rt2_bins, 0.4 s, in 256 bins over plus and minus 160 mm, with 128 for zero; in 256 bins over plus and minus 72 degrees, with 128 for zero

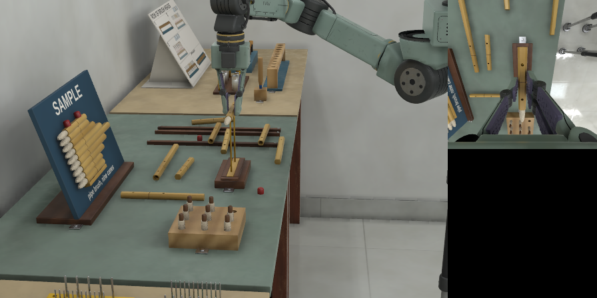R 678 148 999, 0 1 -100, -100 0 0, 15. Base. Camera 453 1819 1460, 14 -94 -32, -99 -14 -2

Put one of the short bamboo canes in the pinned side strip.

0 128 128 83 128 128 128 255 128 128 128
